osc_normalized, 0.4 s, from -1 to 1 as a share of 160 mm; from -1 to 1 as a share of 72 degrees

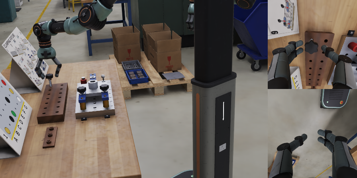R 370 -370 163, 0 0 -100, -8 100 0, 28, tips 0 -23 145, 12 22 146, -12 22 146. L 521 505 67, 0 0 -100, -51 -86 0, 50, tips 0 34 145, 12 -33 147, -12 -34 146. Base. Camera -1220 1243 692, 75 -54 -37, -60 -80 -6

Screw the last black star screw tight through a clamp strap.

[0.000, 0.000, 0.000, 0.000, 0.000, 0.000, 0.55, 0.000, 0.000, 0.000, 0.000, 0.000, 0.000, 0.000, 0.000, 0.000, 0.003, 0.002, 0.001, -0.002, -0.001, 0.001, 0.36, 0.000, -0.047, -0.001, 0.000, 0.053, -0.001, 0.000, 0.048, 0.000, 0.000, 0.000, 0.000]
